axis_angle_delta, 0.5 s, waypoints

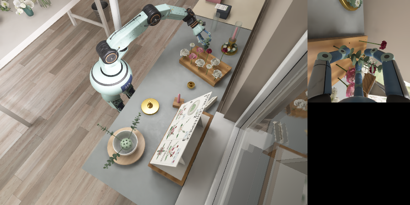R 494 556 162, 78 -14 -61, 44 -58 68, 39, tips 0 -33 147, 21 12 147, -22 12 147. Base. Camera 760 -616 1236, -30 40 -87, 87 49 -7

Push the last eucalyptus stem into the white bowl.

position: 0.1 -0.1 0.1; rotation: 0.88 -0.47 -0.02 0.5; gripper: 2.0; thumb: 0.0 1.1 -0.2; index: -0.9 -0.5 -0.4; middle: 1.0 -0.6 -0.5
base: 0.0 0.0 0.0
